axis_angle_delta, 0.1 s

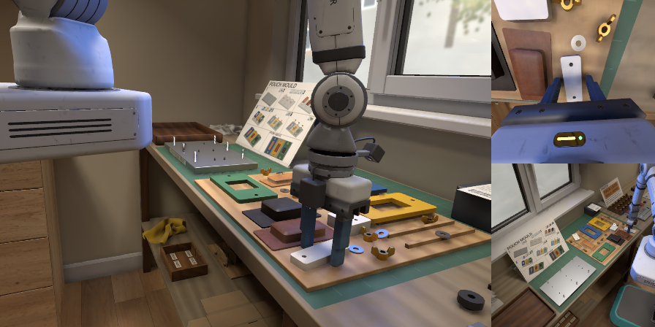R 307 -363 24, 0 0 -100, -9 -100 0, 50. Base. Camera -94 -633 270, 64 73 -24, 76 -65 5

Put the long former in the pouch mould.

position: 0.0 0.0 0.0; gripper: 1.1
base: 0.0 0.0 0.0
